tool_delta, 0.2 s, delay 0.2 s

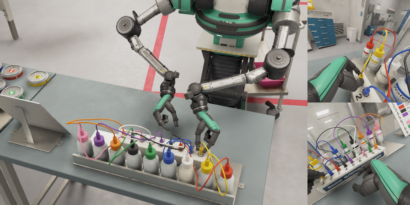R 38 1012 1063, 44 50 -75, -86 -1 -51, 15, tips 15 26 124, 15 68 126, 6 43 74, -10 40 66, -21 40 59. L 147 986 911, -34 73 -59, -87 0 50, 3, tips 15 -33 125, 16 -57 126, 6 -44 65, -10 -43 57, -21 -42 52. Base. Camera 1072, -2 64 77, 100 3 0

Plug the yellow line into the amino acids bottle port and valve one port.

R500500500500500500501t500499500i500500500m500500500r500500500l500500499 L497500503500500500497t501489497i502510497m500500500r500500500l500500501 B500500500
